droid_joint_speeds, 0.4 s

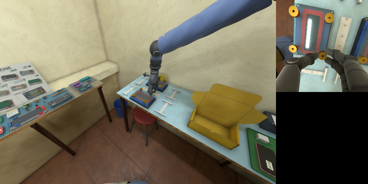R joints 127 14 -134 106 -49 26 -159, 745 -36 84, 0 0 -100, 91 -41 0, 18, tips 0 -21 176, 15 19 178, -15 19 178. Torso joints 556. Base. Camera 141 7 581, 76 10 -64, 12 -99 0

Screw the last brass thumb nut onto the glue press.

[-0.03, 0.00, -0.01, 0.00, 0.01, -0.03, 0.00, 0.98, 0.000, 0.000, 0.000, 0.000, 0.000, 0.000, 0.000, 0.000, 0.000, 0.000, 0.000, 0.000, 0.000]
